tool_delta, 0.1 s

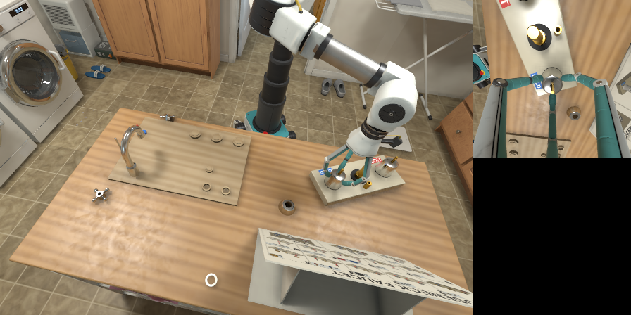R 353 615 391, -1 100 0, -52 -1 -85, 45, tips 0 -29 199, 26 15 200, -24 15 199. Base. Camera 698, 4 81 59, 100 -5 0

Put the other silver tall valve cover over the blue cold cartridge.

R499500498500500500507t500495500i504502500m495502500
